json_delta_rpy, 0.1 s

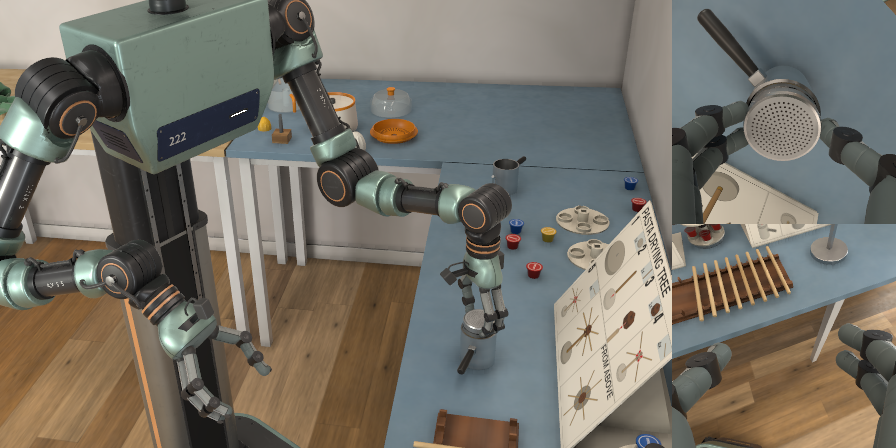R 459 -262 235, 75 15 -64, 20 -98 0, 83, tips 0 -51 145, 12 50 147, -12 50 147. L 540 242 99, 1 0 -100, -90 44 -1, 51, tips 0 34 145, 12 -34 146, -12 -34 146. Base. Camera 1151 -768 999, -60 62 -51, 74 67 -4

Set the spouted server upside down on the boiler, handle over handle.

{"right": {"grip": 0.67}, "left": {"position": {"x": 0.4, "y": 0.2, "z": -0.6}, "rotation": {"roll": -0.1, "pitch": 0.1, "yaw": -12.5}, "grip": 0.29}}
